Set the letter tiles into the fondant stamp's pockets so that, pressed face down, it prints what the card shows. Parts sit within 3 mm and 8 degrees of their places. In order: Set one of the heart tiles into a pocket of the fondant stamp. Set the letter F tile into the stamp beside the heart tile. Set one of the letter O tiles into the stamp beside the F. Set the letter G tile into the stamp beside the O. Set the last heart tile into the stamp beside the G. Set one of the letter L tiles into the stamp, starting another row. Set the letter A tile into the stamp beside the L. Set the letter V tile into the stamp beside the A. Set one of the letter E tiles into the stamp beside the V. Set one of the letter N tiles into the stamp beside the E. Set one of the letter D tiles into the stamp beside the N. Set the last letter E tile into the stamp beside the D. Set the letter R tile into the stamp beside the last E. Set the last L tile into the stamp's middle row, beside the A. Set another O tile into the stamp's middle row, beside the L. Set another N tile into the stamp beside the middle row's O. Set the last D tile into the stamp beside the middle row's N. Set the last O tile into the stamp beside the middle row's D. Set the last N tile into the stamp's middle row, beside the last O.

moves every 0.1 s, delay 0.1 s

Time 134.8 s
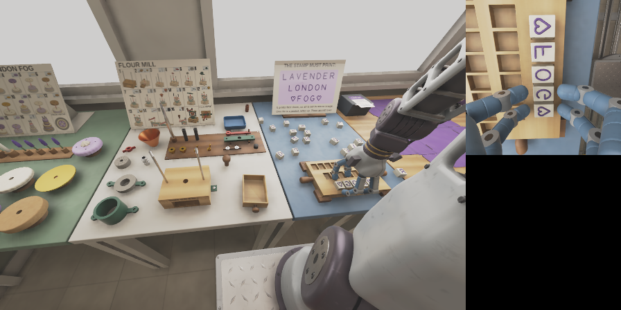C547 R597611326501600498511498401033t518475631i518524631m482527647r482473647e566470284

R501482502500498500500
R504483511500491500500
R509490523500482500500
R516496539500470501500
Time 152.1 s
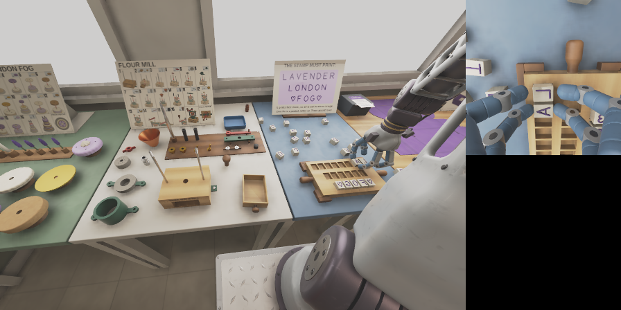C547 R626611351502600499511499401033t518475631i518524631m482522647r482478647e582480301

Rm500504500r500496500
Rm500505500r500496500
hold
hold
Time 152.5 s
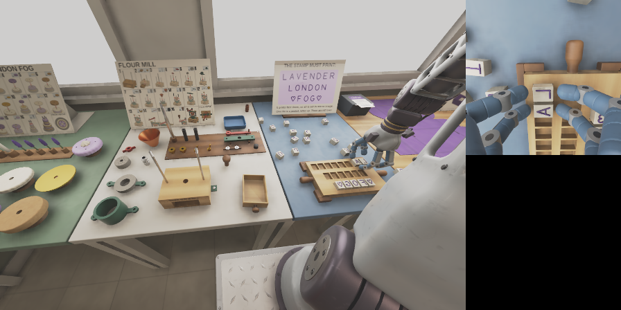C547 R626611351502600499511499401033t518475630i518524631m482526647r482473647e582480301

hold
R500491500
R498482502500499500500
R491483510500492500500
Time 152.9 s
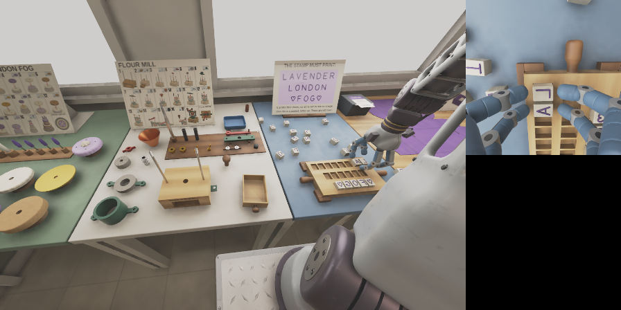C547 R626609351502600499511499401033t518475631i518524631m482528647r482472647e582480300

R482491522500483500500
R470496536500472501500
R460499548500463501500
R452501555500457501500
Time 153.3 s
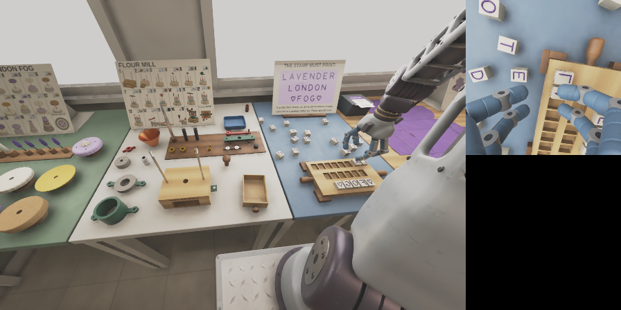C547 R618604361501600499535499406033t518475630i518524631m482528647r482472647e577479302

R449500558500454501500
R447500558500454501500
R447501556500455501500
R450504551501458501500
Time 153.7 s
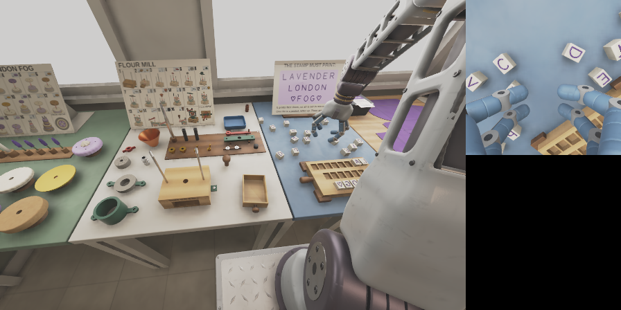C547 R596604386501600499586499449033t518475630i518524631m482528647r482472647e569484316

R456507544501462501500
R468508532501472501500
R480509520501483501500
R491506510501492501500
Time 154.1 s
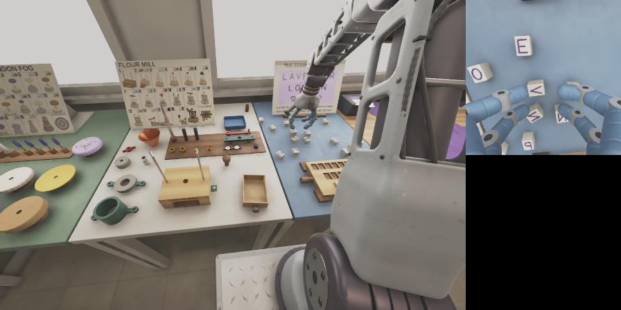C547 R577607405501600499600499502033t518475630i518524631m482528647r482472647e561492327

hold
hold
hold
hold
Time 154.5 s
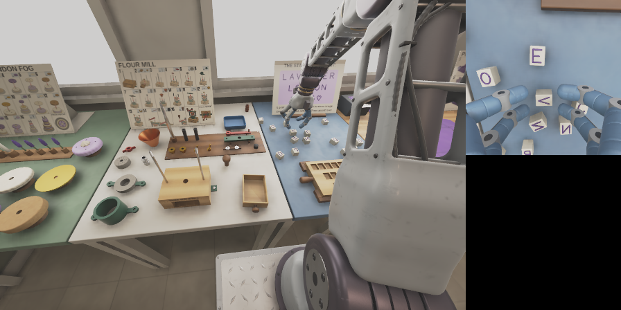C547 R575608407500600500600500510033t518475630i518524631m482528647r482472647e560493330

R501507500
R501513501
R500514501
R500511500
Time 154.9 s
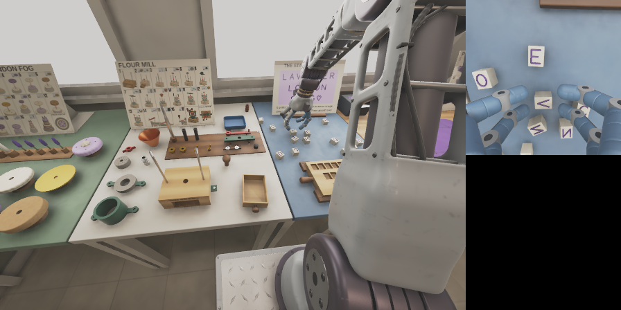C547 R575611407500600500600500509033t518475630i518524631m482528647r482472647e561495331

R500508500
R500505500
hold
hold
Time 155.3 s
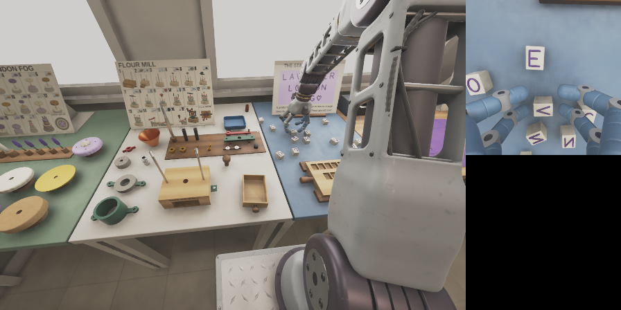C547 R575615407500600500600500509033t518475630i518524631m482528647r482472647e561496332

hold
Rm500496501r500503501
hold
Rr500504500
Rm500495500r500505500
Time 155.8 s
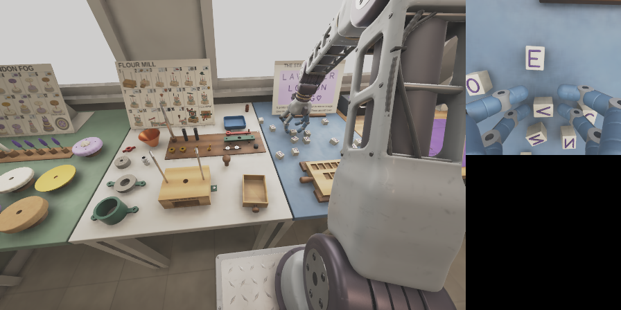C547 R575615407500600500600500509033t518475630i518524631m482526648r482474647e561496332

Rm500494499r500505499
Rm500494499r500505500
Rm500494499r500505500
Rm500495499
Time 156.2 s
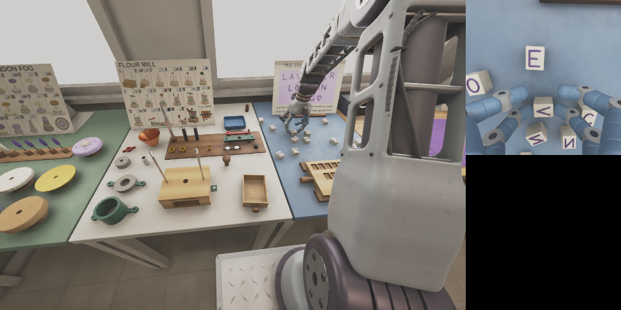C547 R575615407500600500600500509033t518475631i518524631m482521647r482478647e561496332

Rm500494499r500506499
Rr500507498
Rm500493498
hold
R500499500r500507498
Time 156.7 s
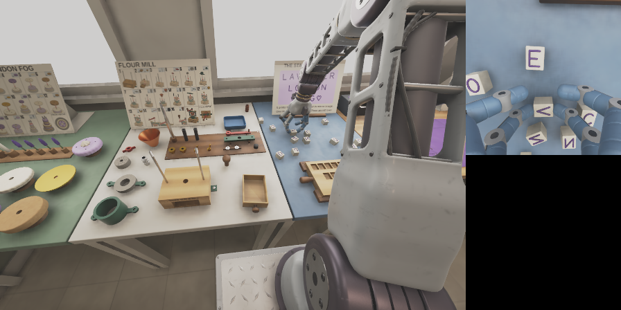C547 R575615407500600500600500509033t518475631i518524631m482520648r482480648e561496332

R500490500
R501479499500499500500
R506473491500492500500
R512475480500483500500
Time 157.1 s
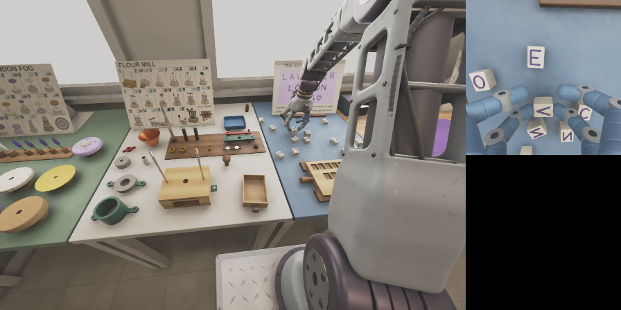C547 R575610407500600500600500510033t518475631i518524631m482520647r482480648e561494330

R520481465499472500500
R527490454499462500500
R532496446499456501500
R534499443499454502500
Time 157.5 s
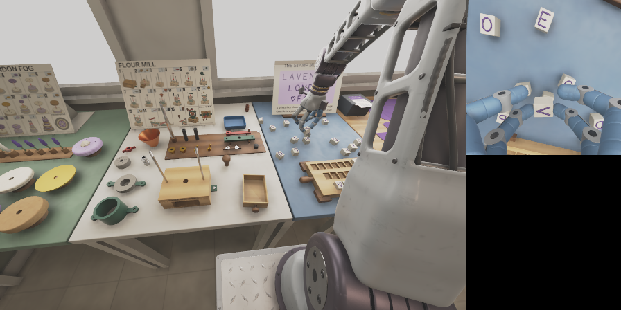C547 R584602393500600500588500548033t518475631i518524631m482520647r482480648e563485318

R535499442498454504500
R535499443497454505500
R534501446496457507500
R532503451496461508500
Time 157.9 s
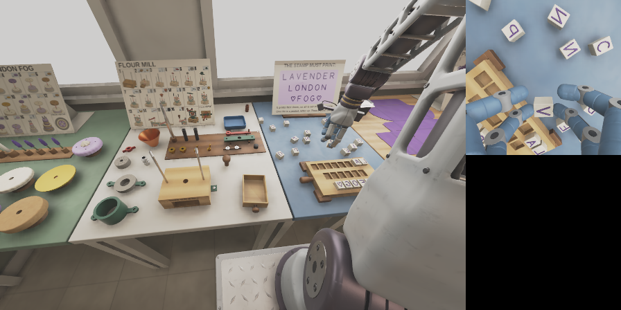C547 R598602368495600497537505593033t518475631i518524631m482520647r482480648e569478305

R525504464497470507500
R517505477498481505500
R508507489498490503500
R503508497
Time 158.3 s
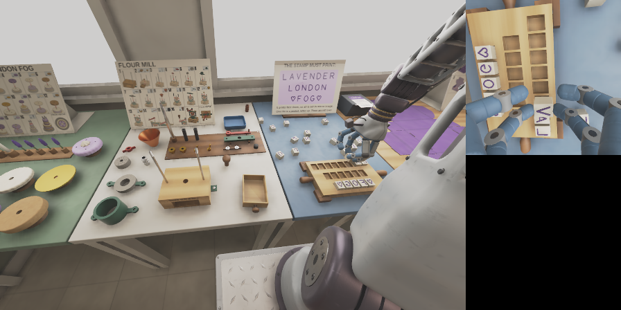C547 R609603351488599490492509599033t518475631i518524631m482520647r482480648e576478300

R501506500
R500503500
hold
hold
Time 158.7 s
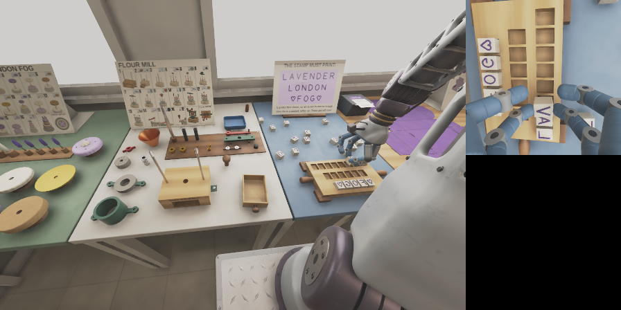C547 R610606350487598488489510599033t518475631i518524631m482520647r482480648e577479301

R501501501
R502502501499501500500
R501504501
R501504500
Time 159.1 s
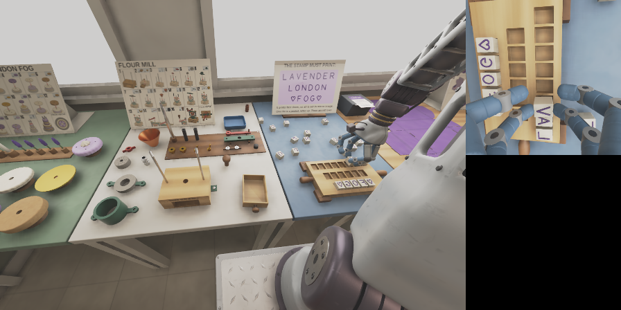C547 R610607350487598487489511599033t518475631i518524631m482520647r482480648e578479302

R501502501
R502501502501500500500
R500502501502500499500
R499503499502500497500
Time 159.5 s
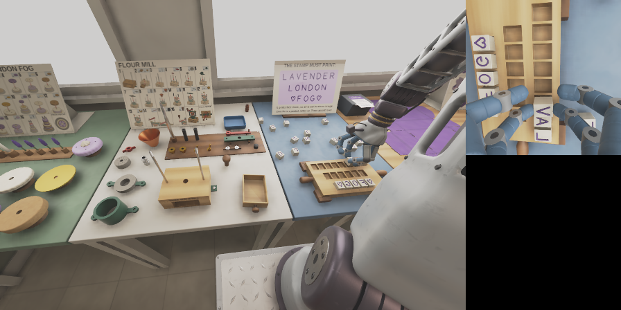C547 R610608351487598488490510599033t518475631i518524631m482519647r482479648e579480303

R498504499505500494500
R497505498507500493500
R497506497507500493500
R498507498505500494500
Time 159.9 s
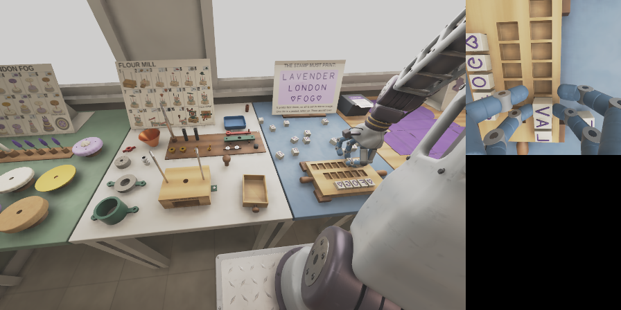C547 R610609350496600496490504599033t518475630i518524631m482519647r482479648e576478300

R499504499503500497500
hold
hold
hold
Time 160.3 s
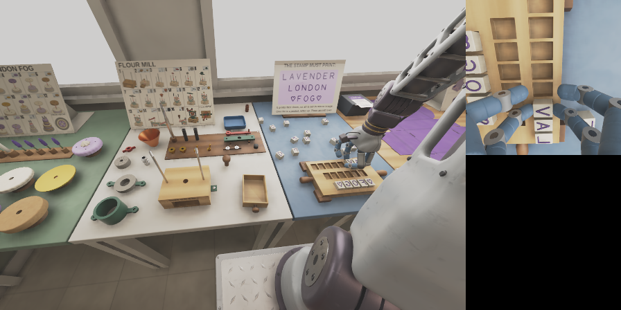C547 R609611350500600500490500600033t518475631i518524631m482519647r482479648e574477299

Rm500503499r500496500
hold
Rm500503499
Rm500505500r500497500
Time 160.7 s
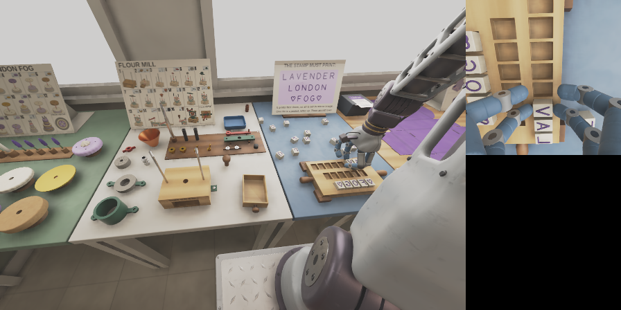C547 R609611350500600500490500600033t518475631i518524631m482521646r482476648e574477299

Rm500505500
Rm500505500r500499499
hold
hold
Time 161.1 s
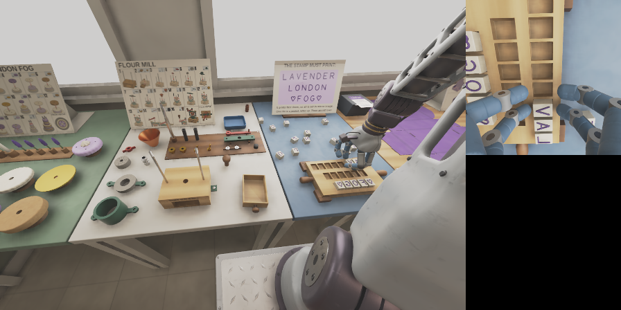C547 R609611350500600500490500600033t518475630i518524631m482526646r482474647e574477299

hold
R500490500
R501482503
R510487521500497500500
R519498540500495500500
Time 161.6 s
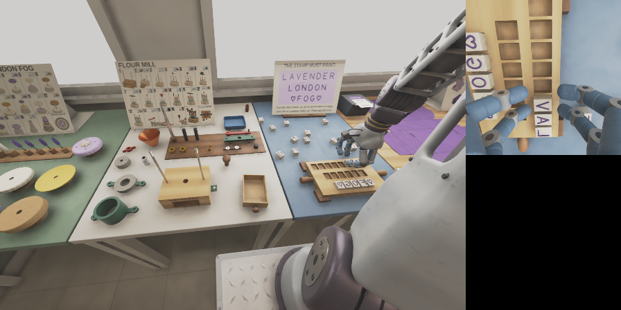C547 R610607351500600500490500600033t518475630i518524631m482527646r482474647e573475297

R520506544500495500500
R517508536500495500500
R510506521
R503502507
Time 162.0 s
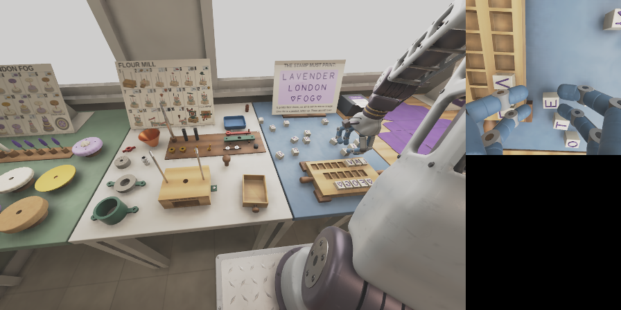C547 R618608367500600499483501599033t518475630i518524631m482527646r482474647e579483308

hold
hold
R500507500
R499514500501501500500
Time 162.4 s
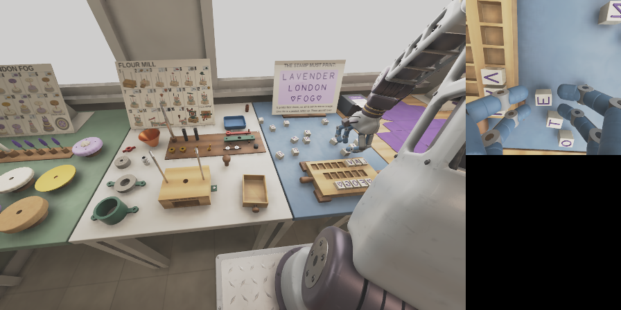C547 R618608369500600499482501598033t518475630i518524631m482527646r482474647e579484309

R499515499
R499511499
R500507500
R500504500
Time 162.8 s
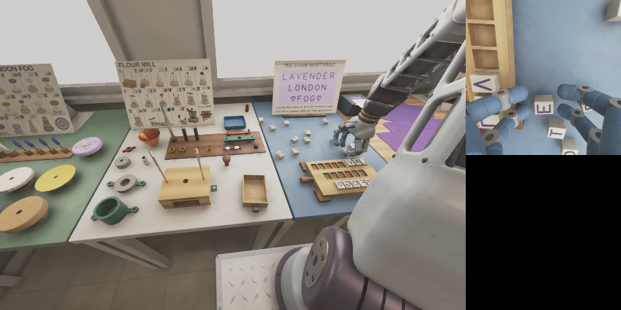C547 R618614369500600500483500599033t518475630i518524631m482527646r482474647e581485311

R500502500
R500501500
hold
hold
Rm500497501r500504501
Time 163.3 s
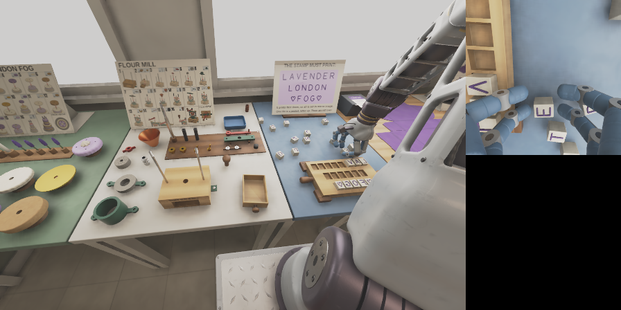C547 R618615369500600500483500599033t518475630i518524631m482527646r482474647e581486312

hold
Rm500497501
Rm500496500r500505499
Rm500495500r500506499
Rm500495500
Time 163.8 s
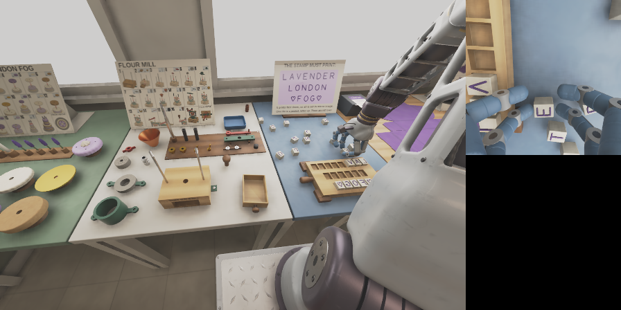C547 R618615369500600500483500599033t518475631i518524631m482524647r482478648e581486312

Rm500495499r500504499
Rm500494499r500505499
Rm500493498r500506499
hold
Rm500493498
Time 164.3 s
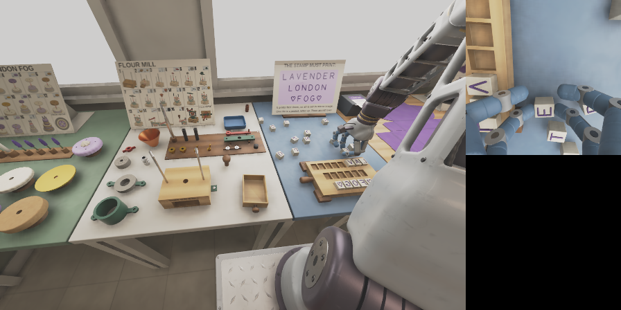C547 R618615369500600500483500599033t518475631i518524631m482521647r482481647e581486312

Rr500507498
R500498500
R500490500
R497480497
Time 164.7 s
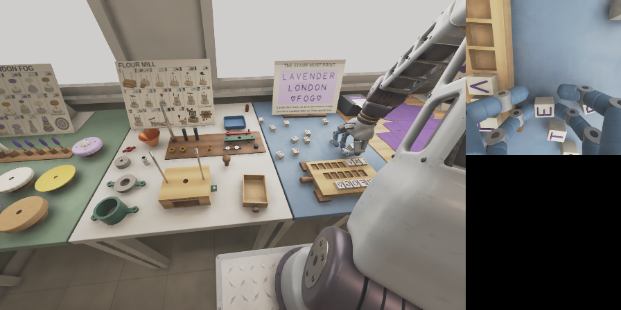C547 R618614369500600500483500599033t518475631i518524631m482521647r482481648e581486312

R483475478499502501500
R468477459496505503500
R466485456493505508500
R472495464490504511500
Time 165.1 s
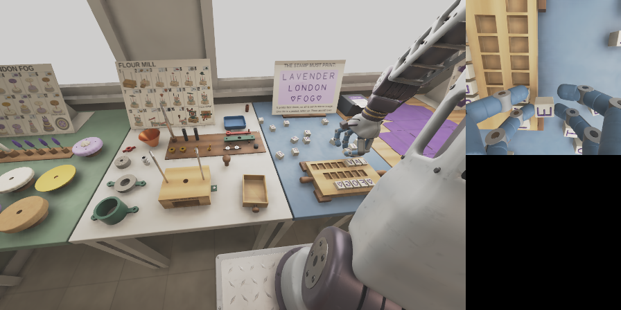C547 R609605357497600497487503599033t518475631i518524631m482521647r482481647e575478302

R485503479492503508500
R495507493
R499506499
hold
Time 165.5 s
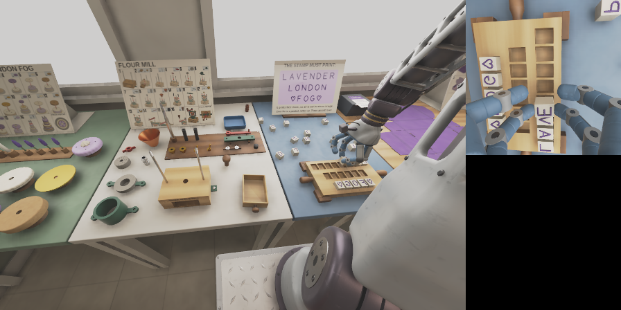C547 R603606349487599489490510599033t518475631i518524631m482521647r482481647e574477300

hold
R502502500500500501500
R503503500499500502500
R502504500
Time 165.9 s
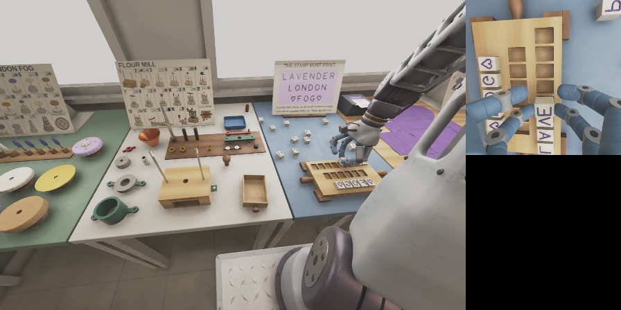C547 R603606349486598489490510599033t518475631i518524631m482521647r482481647e574477300

R501504501
R501503501
R502501502
R501502501501500498500
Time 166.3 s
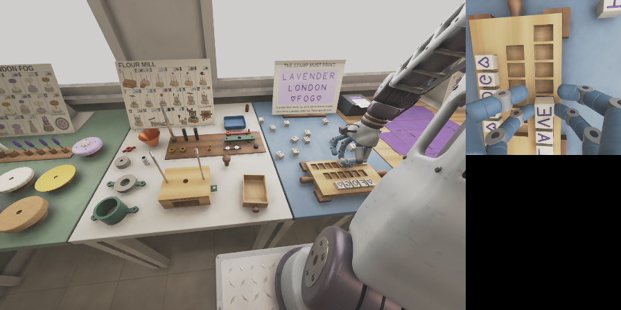C547 R604608350486598488490511599033t518475631i518524631m482521647r482481647e576479302

R499503500503500497500
R497504498505499495500
R497505497507499492500
R497506498507500492500
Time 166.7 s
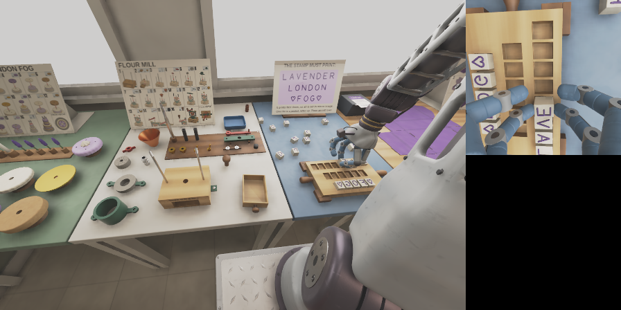C547 R603609350492599493490506599033t518475631i518524631m482521647r482480648e574477301

R498505498506500494500
R499503499
hold
Rr500506498
